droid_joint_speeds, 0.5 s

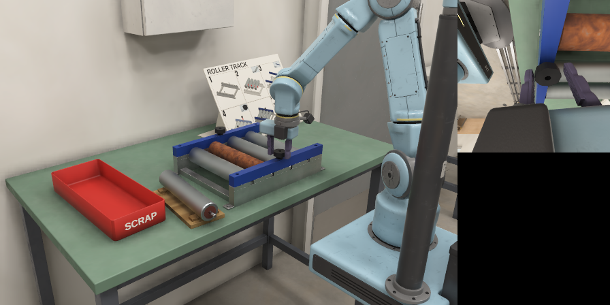R joints 24 14 45 132 -29 46 -82, 386 90 109, 0 -1 -100, 97 24 0, 44. Torso joints 479. Base. Camera -399 951 589, 71 -59 -38, -64 -77 -1

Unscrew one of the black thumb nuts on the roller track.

[-0.45, -0.02, -0.40, -0.06, 0.14, 0.00, 1.83, 0.39, 0.000, 0.000, 0.000, 0.000]
